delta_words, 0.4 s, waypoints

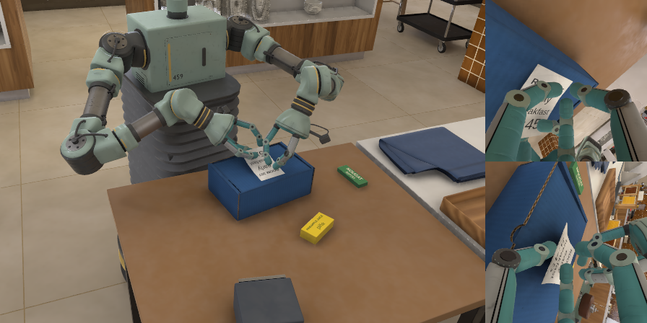R 63 689 1087, 86 50 -10, 34 -70 -62, 26, tips 0 -21 147, 18 11 146, -18 11 147. L 115 685 1017, -40 83 -40, 30 -29 -91, 12, tips 0 14 146, 12 -7 147, -12 -7 146. Base. Camera 815, 2 56 83, 100 -4 0

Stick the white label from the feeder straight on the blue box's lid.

R right 0 open 1t500500500i500500500m500500500 L left 3 down 5 near 2 tipaway 8 ccw 8 tipleft 4 open 1t500499500i500500500m500500500 B500500500
